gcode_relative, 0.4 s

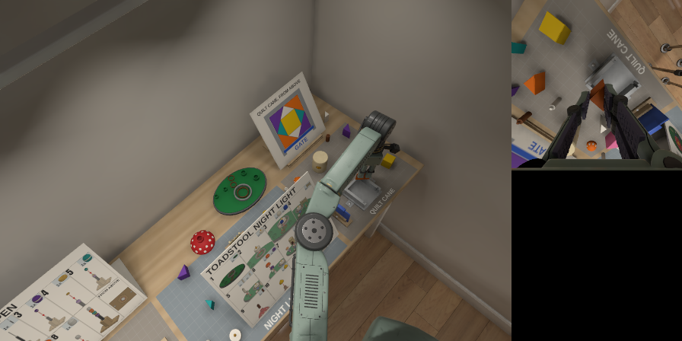R 409 -662 105, 0 0 -100, -56 83 0, 24. Base. Camera 288 -38 1119, 37 -36 -86, -81 -58 -11

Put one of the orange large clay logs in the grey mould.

G91 G1 X-1.3 Y-0.2 Z-30.8 A0.0 B0.0 C0.0 S14.7
